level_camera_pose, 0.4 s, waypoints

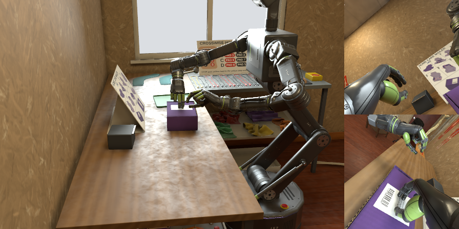R 35 595 1707, -1 100 0, 1 0 -100, 25, tips 16 26 124, 24 67 125, 6 66 125, -10 40 66, -21 39 60. L 74 510 1489, -91 42 -1, 42 91 0, 14, tips 15 -32 124, 23 -60 125, 6 -61 125, -10 -40 66, -21 -39 59. Base. Camera 1447, -1 36 93, 100 2 0
R509649677499600500501500400025t500500500i500500500m500500500r500500500l500500500 L518628622409542499542591500014t500500500i500500500m500500500r500500500l500500500 B500500500

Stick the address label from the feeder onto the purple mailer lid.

R509642681499600499498499400077t498472499i500528499m500531499 L518628622410543499543590499014t500499500i500501500m500501500r500499500
